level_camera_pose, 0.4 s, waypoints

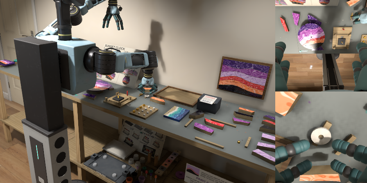R 90 630 1519, 1 99 17, -100 0 8, 29, tips 19 -23 109, 19 22 109, -19 22 109, -19 -22 109. L -158 197 1612, 0 100 0, 82 0 -57, 112, tips 19 66 131, 19 -66 131, -19 -66 131, -19 66 131. Base. Camera 649, 1 38 93, 100 -4 0
R523657630501599517400500508029t500500500i500500500m500500500r500500500 L461549653500600500582500443112t500500500i500500500m500500500r500500500 B500500500

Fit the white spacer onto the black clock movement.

R522661630501599517400500508029
